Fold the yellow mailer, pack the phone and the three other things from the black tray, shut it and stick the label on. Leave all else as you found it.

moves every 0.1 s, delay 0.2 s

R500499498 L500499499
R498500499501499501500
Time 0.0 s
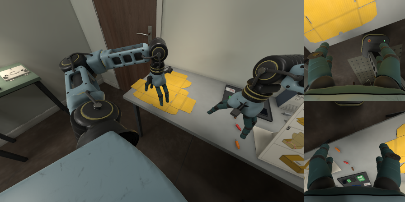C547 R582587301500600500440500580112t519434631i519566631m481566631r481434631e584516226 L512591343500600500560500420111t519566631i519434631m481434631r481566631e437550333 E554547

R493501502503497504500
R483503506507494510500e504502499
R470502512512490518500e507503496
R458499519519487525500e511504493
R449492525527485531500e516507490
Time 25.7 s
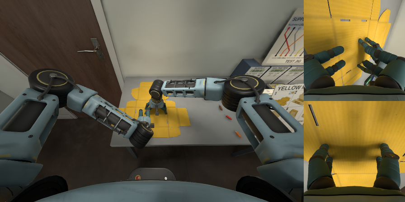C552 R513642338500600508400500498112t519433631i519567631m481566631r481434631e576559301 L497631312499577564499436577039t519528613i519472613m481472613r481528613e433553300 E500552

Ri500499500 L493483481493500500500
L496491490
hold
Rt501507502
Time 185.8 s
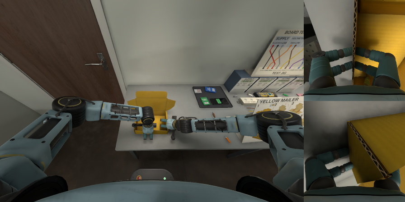C552 R530668327463582543408461495011t519483609i519510610m481515609r481490609e608578281 L501665309500600496498504600000t519506608i519494607m481493608r481505608e434577294 E500552

hold
R500505499m500495497r500504497
R500506499
Ri500497498 Lt500492496i500515485m500515486
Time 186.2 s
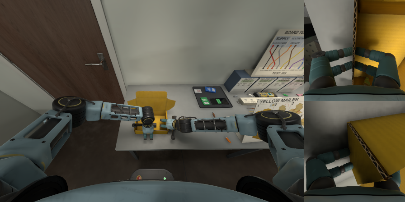C552 R530669327463583543408461495008t519485608i519510608m481514609r481490608e608577281 L501665308500600496498504600000t519506608i519494607m481493608r481505608e434577294 E500552

R500507499r500504498
hold
hold
Rt500501500
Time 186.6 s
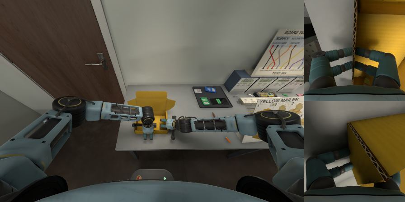C552 R530669327463583542408461495008t519485607i519509608m481514609r481490608e607577281 L501665309500600496498504600000t519506608i519494607m481493608r481505608e434577294 E500552

hold
R500507499
hold
hold
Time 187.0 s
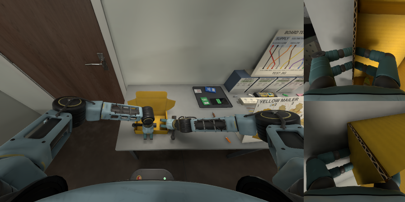C552 R530669327463583542408462495008t519486607i519509608m481514609r481490608e607577281 L501665309500600496498504600000t519506608i519494607m481493608r481505608e434577295 E500552

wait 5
R500504499i500498499m500497499r500502499 Lt500496498i500509493m500509493r500493495
R500500499i500499500m500499500r500501500 L498500500t500499500i500501500m500501500r500499500
R500496499t500498500i500502500m500502500r500498500 L498499500t500502500i500498500m500498500r500502500
R500490499t500496500i500504500m500504500r500496500 L498496500t500504500i500496500m500496500r500504500
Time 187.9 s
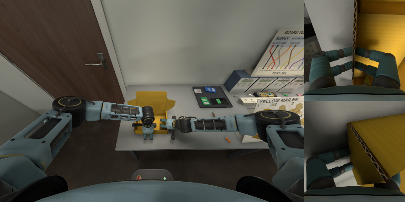C552 R530669327463583542408462495008t519486608i519510608m481514609r481490608e607577281 L501665309500600496498504600000t519506608i519493608m481492608r481506608e434577294 E500552

R500475496t500490501i500514499m500510499r500487500 L498480499t500510500i500491499m500491499r500510499
R501460492501499500500t500488505i500520503m500515503r500483504 L498460497500498499500t500519501i500479502m500480502r500521502
R503450487500495497500i500516503m500511503 L492447496501494499500t500524508i500477508m500477508r500524508
R506449484499490494500i500508503m500506503 L483446495501487498500t500517507i500483507m500483507
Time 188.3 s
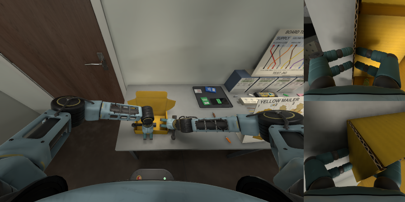C552 R531664325463582543408461495022t519479608i519517609m481520609r481483608e611574279 L500661308500600496497504600010t519513609i519487608m481486608r481512608e431575294 E500552

R511453481498482489500r500496502e512454501 L471451496502478497500i500491505m500491505r500510505
R515459479497476485500e509452501 L461457497503470495500m500497502r500504502
R517464478496472482500e507458499 L454461498504465494500
R518467477495471481500e507466496 L452464497504463494500
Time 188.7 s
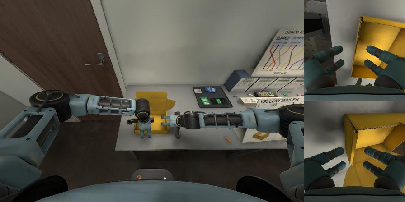C552 R533647320464585538407469483040t519472613i519528612m481528612r481472612e616560278 L494644307504600499480502598048t519533616i519468615m481468616r481532616e418567292 E500552

R519468476494470480500 L451464497504463494500
R519469476494470480500 L454467496503465494500
R519469477495470480500 L468476498502475496500
R517471479495471481500 L483488498501486498500
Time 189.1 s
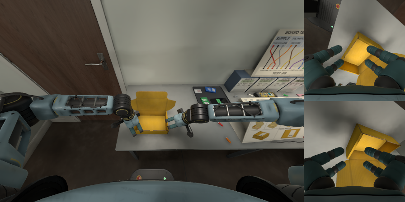C552 R541635312475594522414489450040t519472613i519528612m481528612r481472613e619549276 L477630306511599509438500578049t519533616i519468616m481467616r481533616e399561279 E500552

R513480485496479486500
R507490491
hold
hold
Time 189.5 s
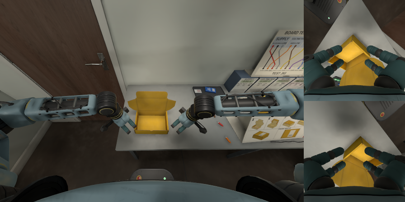C552 R546628307487598514429500430040t519472613i519528612m481528612r481472613e619543276 L473627306512599511428501570049t519533616i519468616m481467616r481533616e395560275 E500552

hold
L477501500499500501500
L455503501499500503500
L438505502499500504500
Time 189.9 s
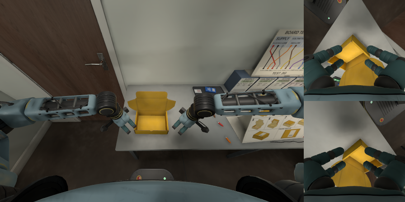C552 R546627306488599512430500429040t519472613i519528612m481528612r481472613e619543276 L473627306511599511428501570049t519533616i519468616m481467616r481533616e395560274 E500552

L433506501500500504500
R500499499 L432506501499500504500
L432506501499500504500
L433506502499499505500
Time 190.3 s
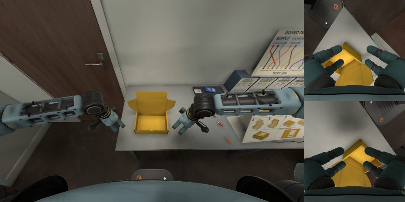C552 R546627306488599512430500429040t519472613i519528612m481528612r481472613e619543276 L453629307508599510429499570049t519533616i519468616m481467616r481533616e385557259 E500552

L433506502500499505500
L433506501499499505500
R500500499 L437505501499500504500
L455503500
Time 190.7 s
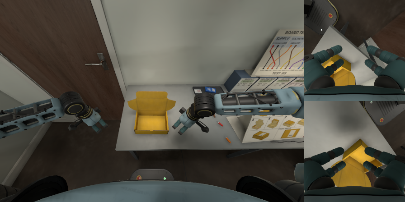C552 R546627306488599512430500429040t519472613i519528612m481528612r481472613e619543276 L427631308503600508428496570049t519533616i519468616m481467616r481533616e381555245 E500552

L477501500500500502500
hold
hold
hold
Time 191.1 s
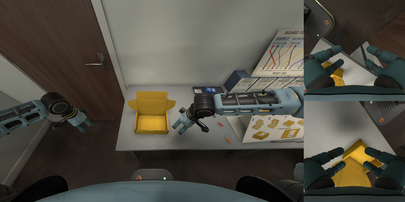C552 R546627306488599512430501429040t519472613i519528612m481528612r481472613e619543276 L416632308501600508429495570049t519533616i519468616m481467616r481533616e380554240 E500552

hold
hold
hold
L501499499
hold
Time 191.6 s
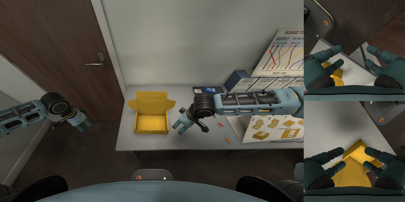C552 R546627306488599512430501429040t519472613i519528612m481528612r481472613e619543276 L415632308500600508428495570049t519533616i519468616m481467616r481533616e380554240 E500552

hold
B501497503
B502490510
B505479522
B507467534
L505498500 B510456544
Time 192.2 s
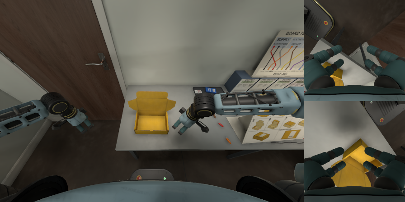C552 R547627306489599512430501429040t519472613i519528612m481528612r481472613e621543276 L416632308501600508428495570049t519533616i519468616m481467616r481533616e382554240 E500552

B513447552
B516440559
B517436565
B517434568
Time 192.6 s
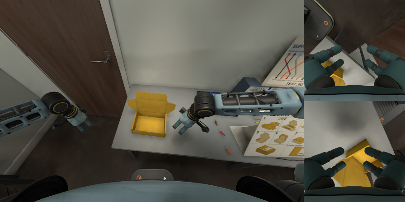C552 R547627307488599512430501429040t519472613i519528612m481528612r481472613e622543280 L416632309500600508428495570049t519533616i519468616m481467616r481533616e383554239 E500552

B518433568
B517434566
B516438562
B514445556
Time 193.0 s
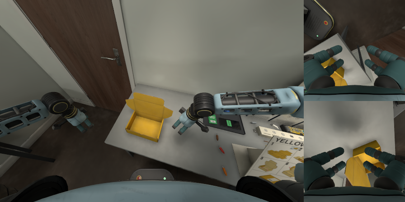C552 R546627307488599512430501429040t519472613i519528612m481528612r481472613e621543280 L416632309500600508428495570049t519533616i519468616m481467616r481533616e383554238 E500552

B512453548
B509462538
B506472528
B503484516
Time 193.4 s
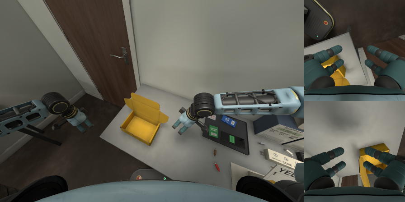C552 R546628306488599512430500429040t519472613i519528612m481528612r481472613e618543276 L415632308500600508428495570049t519533616i519468616m481467616r481533616e379554240 E500552

hold
hold
hold
hold
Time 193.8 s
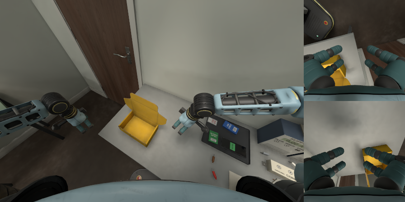C552 R546628306488599512430500429040t519472613i519528612m481528612r481472613e618543276 L415632308500600508428495570049t519533616i519468616m481467616r481533616e379554240 E500552

hold
hold
hold
hold
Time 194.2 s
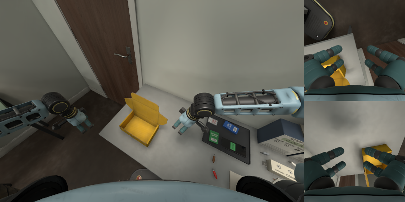C552 R546628306488599512430500429040t519472613i519528612m481528612r481472613e619543276 L416632308500600508428495570049t519533616i519468616m481467616r481533616e380554240 E500552

hold
Rt500498502i500501502m500501502r500499502
Rt500491510i500509510m500509510r500491510
Rt500478517i500523517m500522517r500478517
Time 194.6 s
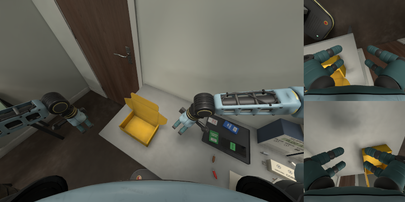C552 R546627306488599512430501429040t519472613i519528612m481528612r481472613e619543276 L416632308500600508428495570049t519533616i519468616m481467616r481533616e380554240 E500552

Rt500470516i500530517m500530517r500470517
Rt500472509i500526511m500525511r500475511
hold
Ri500510500m500511500r500489500
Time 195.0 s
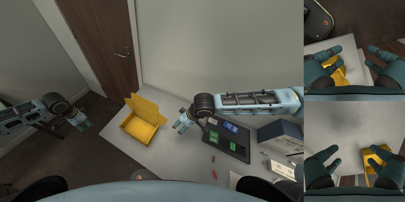C552 R546627306488599512430500429098t518442631i519556631m481555631r481444631e619543276 L416632308500600508428495570049t519533616i519468616m481467616r481533616e380554240 E500552

hold
Rr500496499
R511503497500499500500t500510500i500489500m500489500r500511500e509507490
R534509492499497499500t500512500m500488500e523518469
